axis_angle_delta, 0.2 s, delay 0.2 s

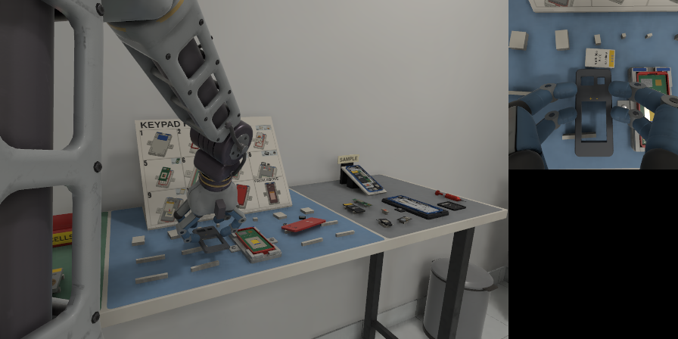R 794 159 47, 35 35 -87, 73 -68 1, 35, tips 18 -26 130, 18 26 130, -18 30 132, -18 -30 132. Base. Camera 279 -164 323, 90 37 -23, 38 -92 0

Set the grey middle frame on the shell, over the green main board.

position: 5.6 -5.2 1.1; rotation: -0.39 -0.92 -0.03 2.0; gripper: 3.7; thumb: 0.0 0.0 0.0; index: 0.0 0.1 0.0; middle: 0.0 -0.8 -0.3; ring: 0.0 0.8 -0.3
base: 0.0 0.0 0.0
